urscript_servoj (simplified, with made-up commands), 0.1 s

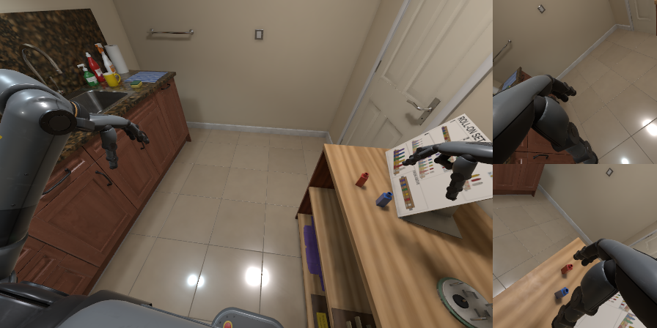R joints 8 68 16 118 76 -84 5, 526 -394 265, -1 0 -100, 94 34 -1, 96, tips 17 -13 122, 29 106 123, 6 107 125, -13 41 67. L joints -6 57 37 135 66 -99 20, 432 428 289, -1 1 -100, -100 -1 1, 96, tips 17 13 122, 29 -106 123, 6 -107 125, -18 -107 121. Torso joints 704. Base. Head 12 44. Camera 137 17 602, 70 15 -70, 21 -98 0
right: servoj([0.1352, 1.1816, 0.2798, 2.0589, 1.3340, -1.4670, 0.0876])
right: rq_move(0)
right: set_thumb([0.017, -0.013, 0.122])
right: set_index([0.029, 0.106, 0.123])
right: set_middle([0.006, 0.107, 0.125])
right: set_ring([-0.013, 0.041, 0.067])
left: servoj([-0.1032, 0.9990, 0.6406, 2.3525, 1.1577, -1.7343, 0.3541])
left: rq_move(0)
left: set_thumb([0.017, 0.013, 0.122])
left: set_index([0.029, -0.106, 0.123])
left: set_middle([0.006, -0.107, 0.125])
left: set_ring([-0.018, -0.107, 0.121])
set_torso([0.704])
set_base([0.000, 0.000, 0.0000])
set_head([0.2105, 0.7724])

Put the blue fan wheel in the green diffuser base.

right: servoj([0.1429, 1.1821, 0.2687, 2.0493, 1.3319, -1.4626, 0.0845])
right: set_ring([-0.013, 0.040, 0.067])
left: servoj([-0.0985, 1.0041, 0.6294, 2.3474, 1.1537, -1.7294, 0.3574])
set_base([-0.001, 0.000, -0.0150])
